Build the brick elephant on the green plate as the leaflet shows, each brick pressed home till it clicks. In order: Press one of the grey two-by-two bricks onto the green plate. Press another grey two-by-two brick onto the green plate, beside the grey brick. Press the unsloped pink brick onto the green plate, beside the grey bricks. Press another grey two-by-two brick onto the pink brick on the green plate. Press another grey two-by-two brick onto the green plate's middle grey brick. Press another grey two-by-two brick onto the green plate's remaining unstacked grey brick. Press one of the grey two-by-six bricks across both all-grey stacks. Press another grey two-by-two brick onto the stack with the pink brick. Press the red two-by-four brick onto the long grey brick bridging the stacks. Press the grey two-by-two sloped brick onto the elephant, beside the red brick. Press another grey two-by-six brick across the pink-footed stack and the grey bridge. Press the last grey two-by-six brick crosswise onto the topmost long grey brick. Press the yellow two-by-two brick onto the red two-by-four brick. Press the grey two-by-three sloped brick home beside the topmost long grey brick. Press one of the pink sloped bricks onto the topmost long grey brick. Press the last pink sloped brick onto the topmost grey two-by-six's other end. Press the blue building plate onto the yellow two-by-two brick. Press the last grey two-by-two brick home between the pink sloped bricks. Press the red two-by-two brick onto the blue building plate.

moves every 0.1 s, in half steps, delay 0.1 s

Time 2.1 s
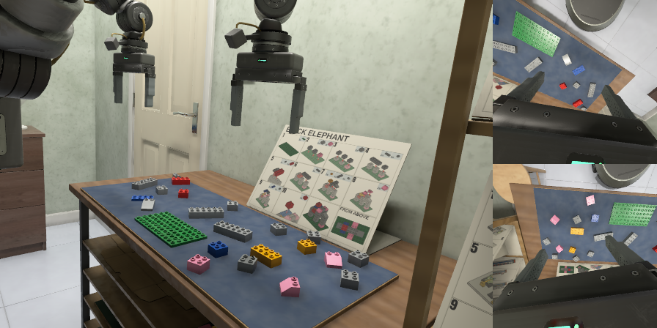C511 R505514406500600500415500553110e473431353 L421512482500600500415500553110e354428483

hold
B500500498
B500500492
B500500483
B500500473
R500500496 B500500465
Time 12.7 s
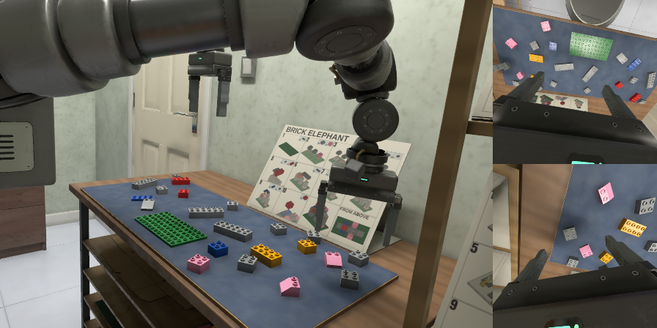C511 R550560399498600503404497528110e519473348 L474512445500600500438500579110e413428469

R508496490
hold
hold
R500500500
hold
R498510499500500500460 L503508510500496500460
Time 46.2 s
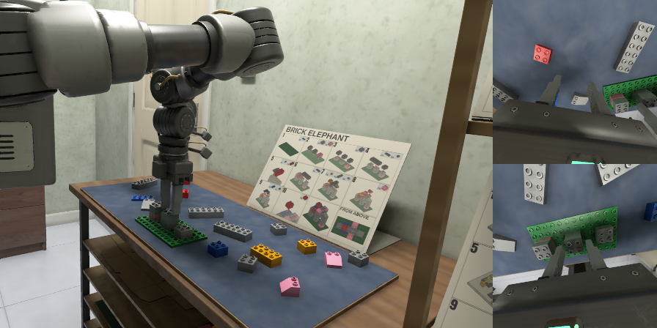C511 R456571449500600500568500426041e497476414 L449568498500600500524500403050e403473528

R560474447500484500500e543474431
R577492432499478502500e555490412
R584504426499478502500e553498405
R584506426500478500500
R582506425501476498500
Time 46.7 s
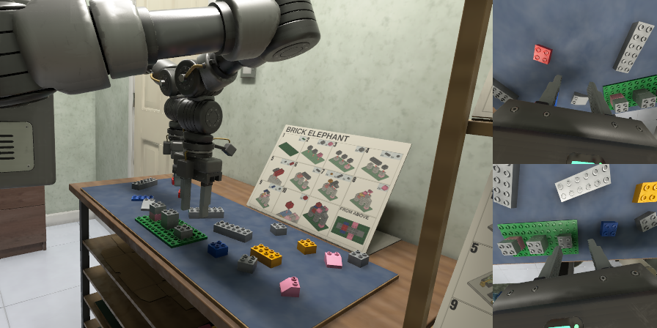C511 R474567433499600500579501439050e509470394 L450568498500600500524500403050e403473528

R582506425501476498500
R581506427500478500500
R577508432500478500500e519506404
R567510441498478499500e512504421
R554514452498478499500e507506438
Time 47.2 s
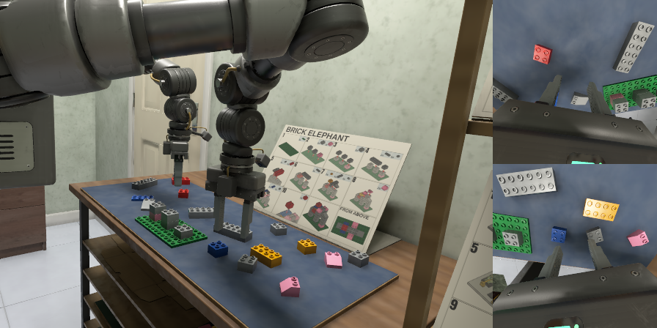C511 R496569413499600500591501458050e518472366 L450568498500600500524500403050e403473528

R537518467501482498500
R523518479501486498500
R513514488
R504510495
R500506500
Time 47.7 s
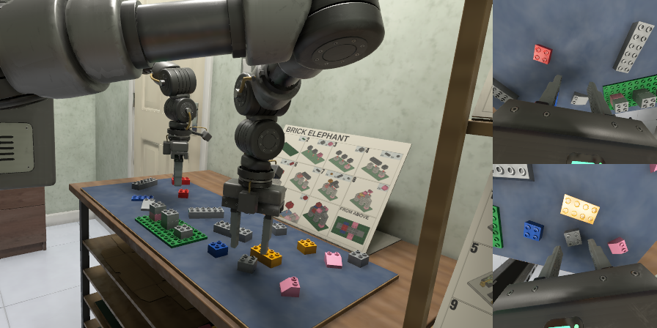C511 R504574406500600500595501470050e519475355 L449568498500600500524500403050e403473528

hold
hold
hold
R499512508
R499526514
R500530511
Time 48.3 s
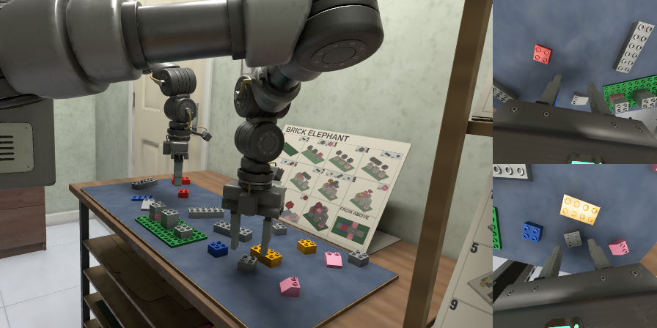C511 R504575407500600500595500469050e519476356 L449568498500600500524500403050e403473528

R500528504 L500500500
R500522500
R499516497500500500460
R499510497500500500460
R500506500500500500460
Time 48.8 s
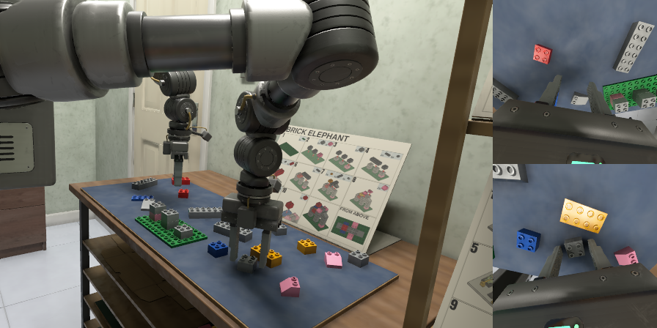C511 R504582408500600500595500469050e520481359 L449568498500600500524500403050e403473528

R500502500500500500460
R500500500500500500469
hold
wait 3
R497480503500488500500
R490462509500474500500
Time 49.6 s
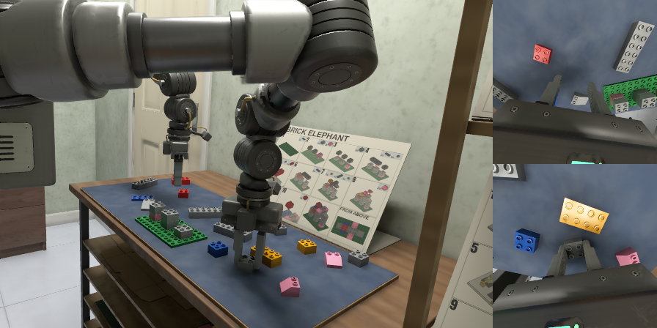C511 R504583408500600500595500469031e520482359 L449568498500600500524500403050e403473528

R466458525500460500500
R441462545500450500500
R428472555500446500500e482470581
R427482559500446500500
R425486558500446500500
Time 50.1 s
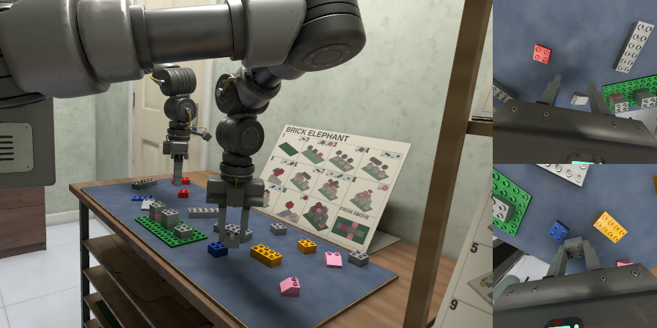C511 R493573417500600500600500507031e518474370 L449568498500600500524500403050e403473528

R425488558500446500500
R426490556499448502500
R426492555499448502500
R438500546502456501500e464494569
R455510536502468501500
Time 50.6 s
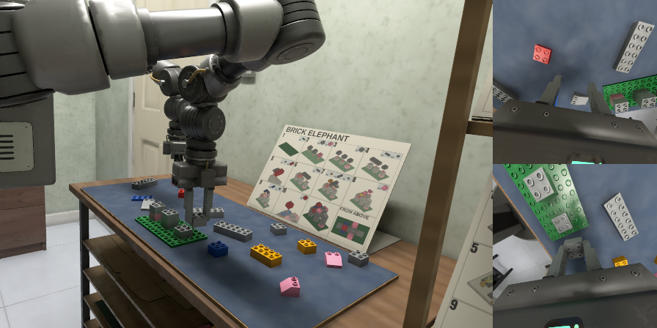C511 R473570432500600499584501555031e509471394 L449568498500600500524500403050e403473528

R475514520502484501500
R490512509
R497508501500500500500
hold
R500500500
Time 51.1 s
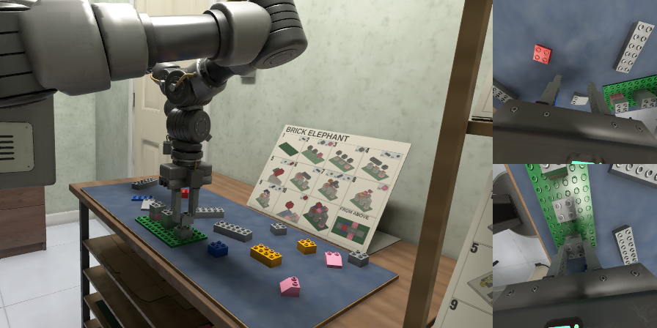C511 R466573438500600500575500567031e505473402 L449568498500600500524500403050e403473528

hold
hold
hold
R501498498
hold
R501500498
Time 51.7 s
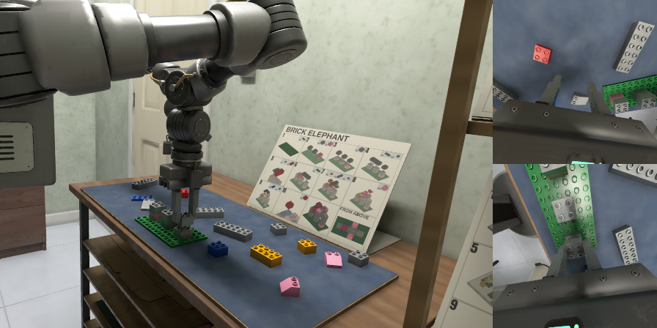C511 R466573437500600500575500567031e505473402 L449568498500600500524500403050e403473528

hold
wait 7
R497500501
hold
hold
hold
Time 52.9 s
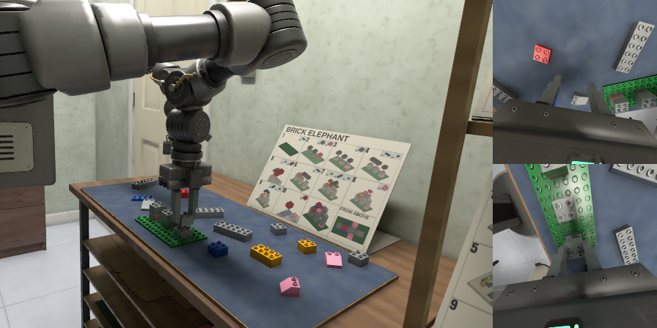C511 R466573437500600500575500567031e505473402 L449568498500600500524500403050e403473528

R497502501
R497504503
R497506501
R500508500
R500510500
R500510500
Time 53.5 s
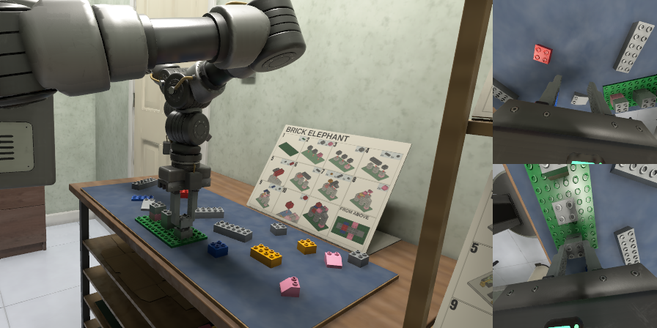C511 R466575438500600500575500567031e505474403 L449568498500600500524500403050e403473528

R500510500
R500514500
R500518500
R500520500
R500520500499498502500
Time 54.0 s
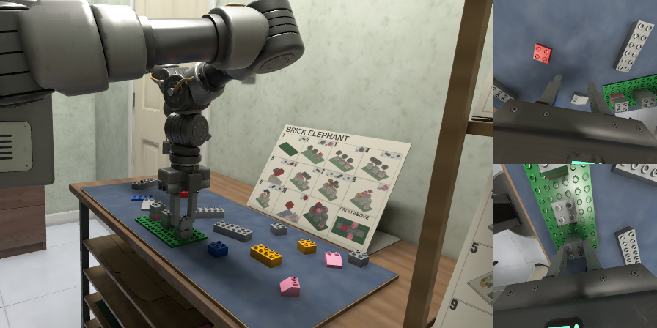C511 R465575438500600500575500566031e505475403 L449568498500600500524500403050e403473528

R500520500
hold
hold
R500510500
R500504500
R503502499
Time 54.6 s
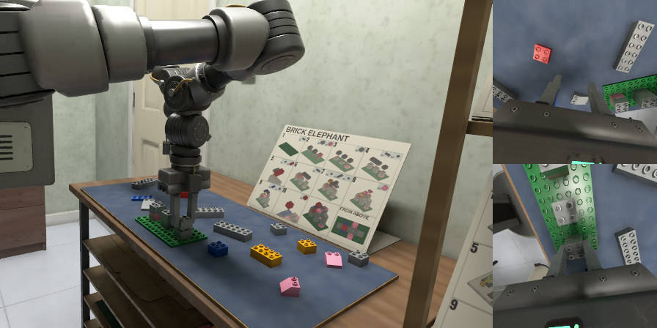C511 R465576438500600500574500567031e505475403 L449568498500600500524500403050e403473528

hold
R503502499
R504502500
R503504499
hold
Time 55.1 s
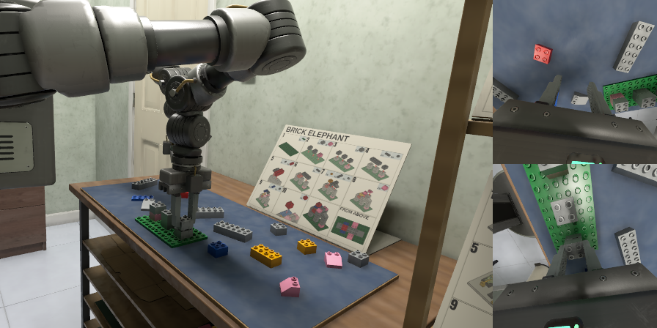C511 R466576438499600500574501567031e505475403 L449568498500600500524500403050e403473528

R500506500
R498512499
R498514499
R498516499
hold
hold
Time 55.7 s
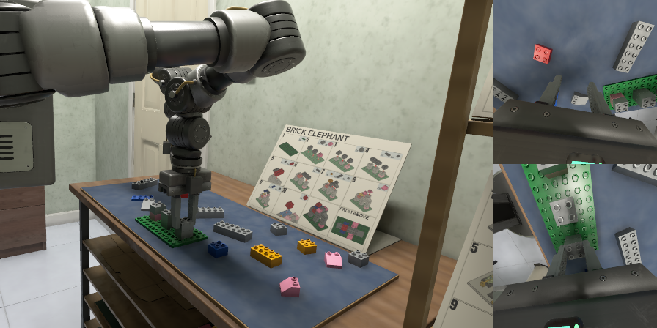C511 R466577438500600500574500567031e505476403 L449568498500600500524500403050e403473528

R500508500 L516502487
R500502500499500502510 L533502472
R500500500 L549504457
L558504448
R500498500 L562504443
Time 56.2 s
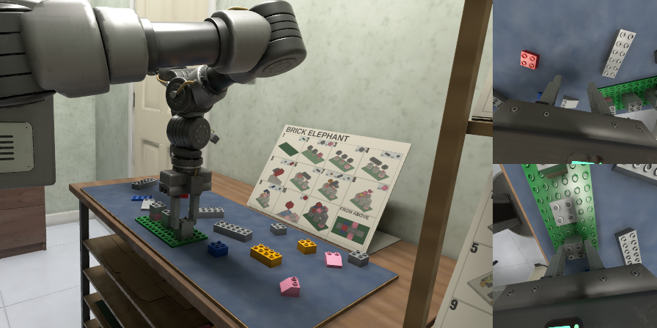C511 R466577438499600500574501567041e505476403 L457568491500600500524500403050e409474523

R498492499 L561504445
R498482499 L558508448
R503470499 L551514454
R523458496 L538518465
R544456492500500500509 L523518479
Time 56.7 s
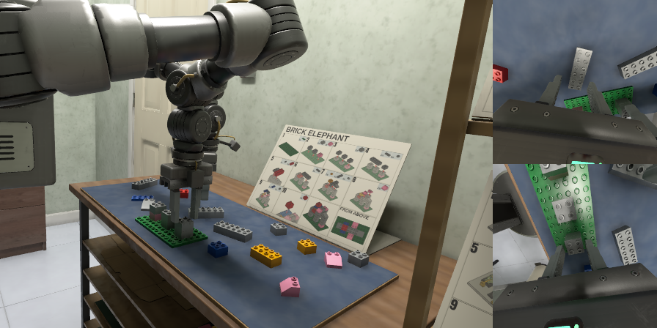C511 R467572438499600500574501567041e505473402 L472571477499600500524500403050e424478508

R572472488 L511516489
R597490485e529490434 L504512495
R608500483500502500500e526496435
R609502481
R609504481
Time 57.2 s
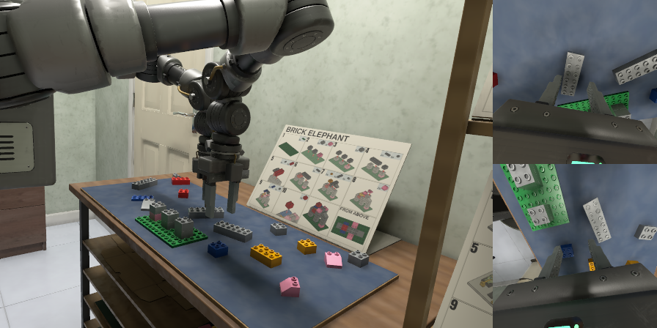C511 R490567434499600500575501567050e511468386 L475574475500600500524500403050e427481504

R608504483
R608504483501502498500
R606504482
R609504481
R609504481
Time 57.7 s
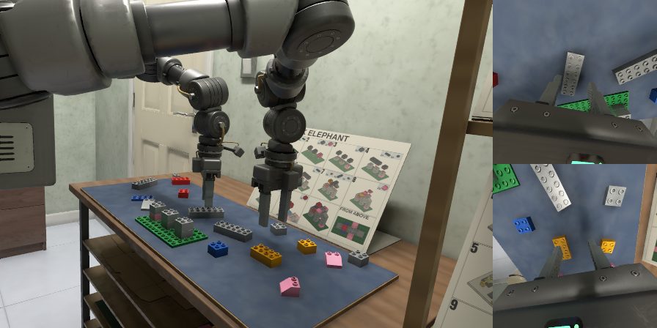C511 R519568429499600500575501566050e516471374 L475574475500600500524500403050e427480504

R608504483499502497500e504518500
R605504484e504524512
R605506484
R604506483
R588508486501502498500
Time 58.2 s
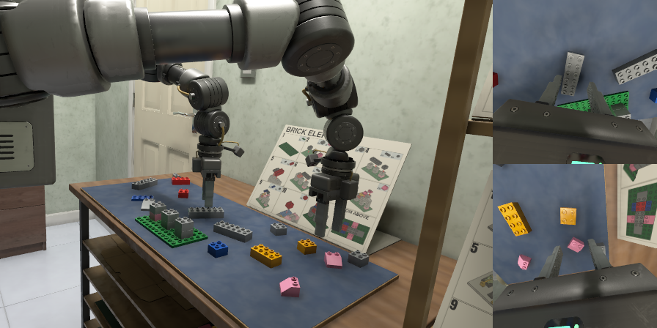C511 R549569424499600500576501565050e517476376 L475574475500600500524500403050e427480504

R570512492
R550516494
R531520497
R516516498
R504512500500502500500 L500500500
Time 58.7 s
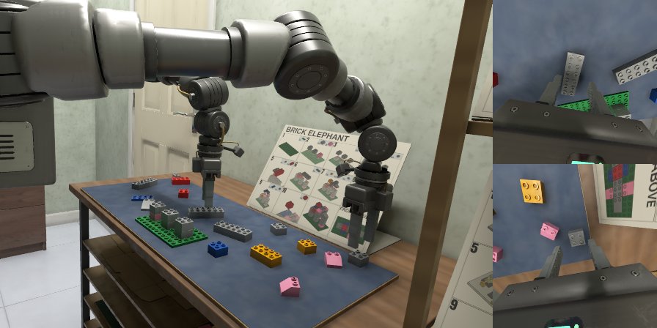C511 R564573422499600500576501565050e515484385 L475574475500600500524500403050e427480504

hold
R500502500
hold
hold
L498514506500498500500
L496528511
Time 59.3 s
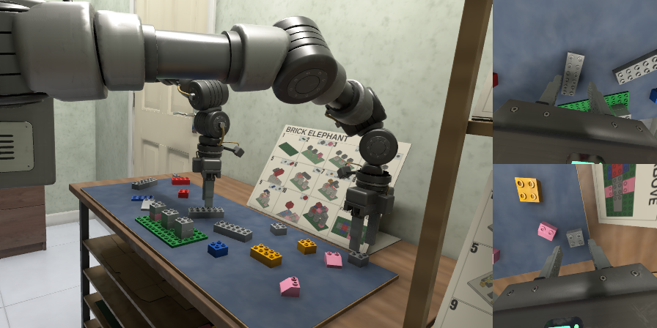C511 R564574422499600500577501564050e515485386 L475574475500600500524500403050e427480504

L496532511
L498530506
L500522500
L499516497500500500460
L500510500500500500460
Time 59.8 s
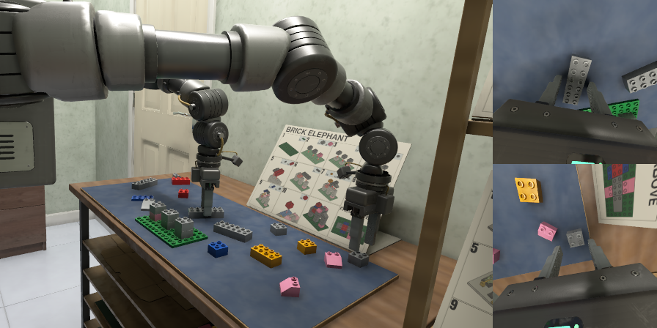C511 R564574422499600500577501564050e515485386 L474581477500600500525500403050e427486505

L500504500501500498460
L500502500501500498467
hold
hold
hold
hold
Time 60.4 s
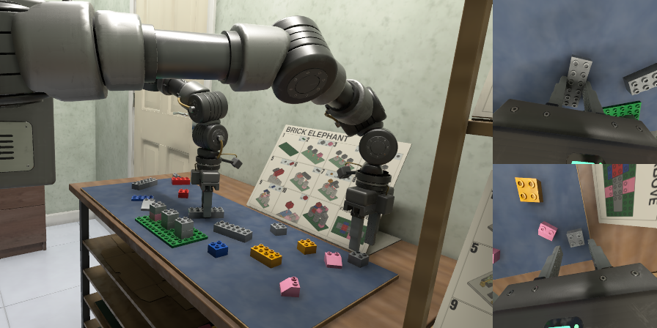C511 R564574422499600500577501564050e515485386 L474583477500600500525500403031e427487505

L499480497500516500500e499476497
L495460491500534500500e498458495
L485448468500552500500e497448490
L474446440500564500500e501448481
L468456425500568500500e506450470
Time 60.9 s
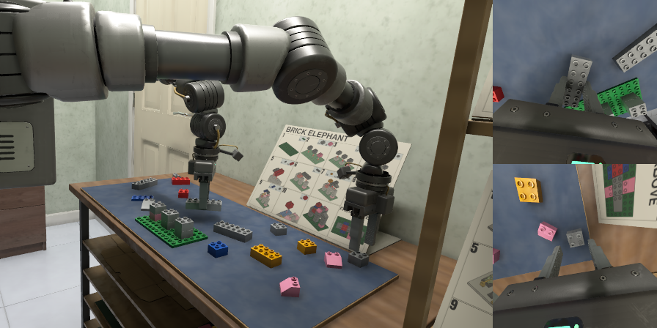C511 R564574422499600500577501564050e515486386 L472574472501600500495500400031e426479504

L464466417499570502500e511460461
L463474414499570502500e512468460
L465480415500568500500e513472456
R499500502 L469492432500556500500e513480458
L477500450499542502500e511492468
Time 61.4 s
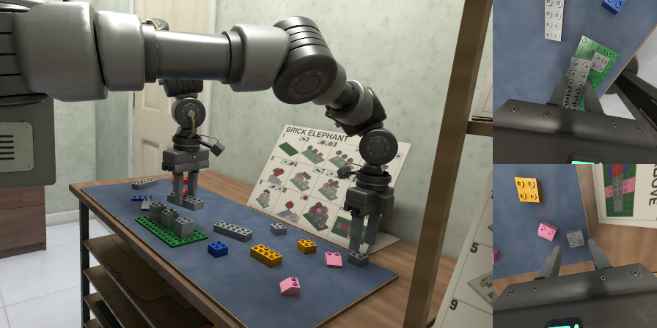C511 R564574422499600500577501564050e515486386 L463566450501600500436501423031e429468494

L486508471499522502500
R500500500 L495512485
L498508495
L498502499500500500500
hold
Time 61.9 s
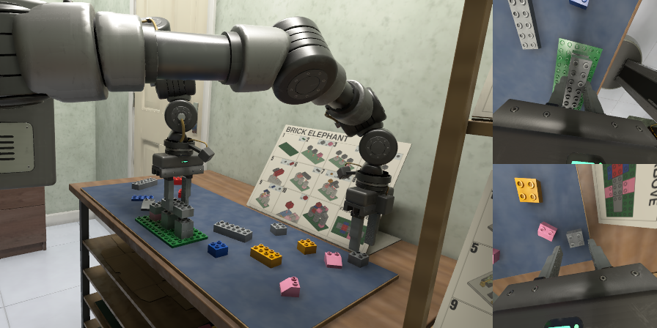C511 R564574422499600500577501564050e515486386 L460568444500600500426500433031e431468489

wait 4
L499500502
hold
hold
L500500500
hold
hold
hold
L500500500
hold
hold
R498512506500498500500 L501502498
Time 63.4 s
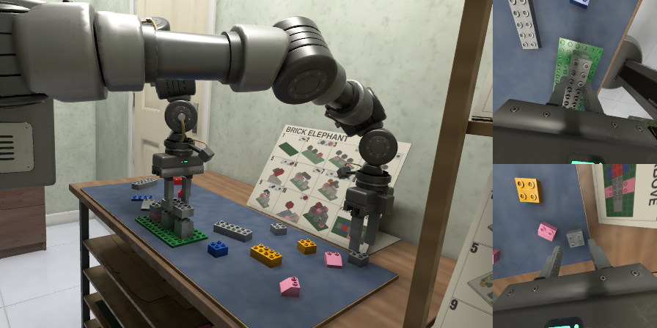C511 R564574422499600500577501564050e515486386 L460568444500600500426500433031e431468489

R497524512 L501504498
R499530508 L501506498
R500528504 L500508500
R498522499 L500510500
R500514500501498498460 L500510500
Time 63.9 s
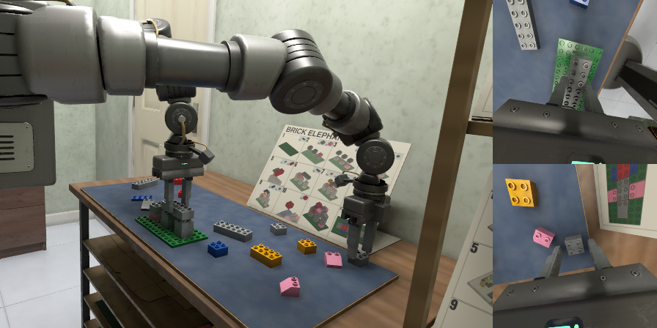C511 R564580423499600500576501564050e514490389 L460570444500600500426500433031e432469488

R500510500501500498460 L498510499
R500506500500500500460 L498514499
R500504500500500500469 L498520499
L498522499
L498522499
